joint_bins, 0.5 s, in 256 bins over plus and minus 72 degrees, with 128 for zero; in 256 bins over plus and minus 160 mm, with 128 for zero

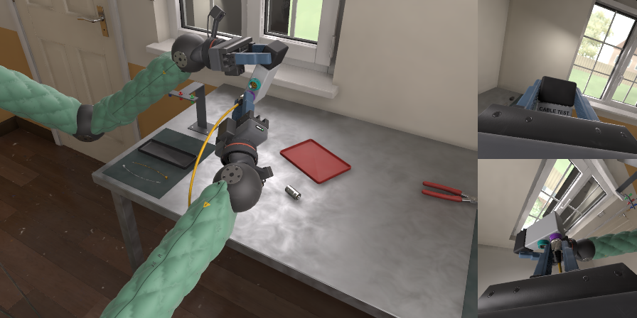R joints 42 25 -41 95 -44 33 50, 847 51 1203, 20 93 31, -56 37 -74, 20. L joints 38 23 -24 108 -138 29 5, 911 86 1290, 78 -60 17, -61 -79 7, 60. Torso joints 792. Camera 732 -643 1578, 12 79 -60, 99 -15 0

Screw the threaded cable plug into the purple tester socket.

128 128 128 128 128 128 128 71 128 128 128 128 128 128 128 115 128
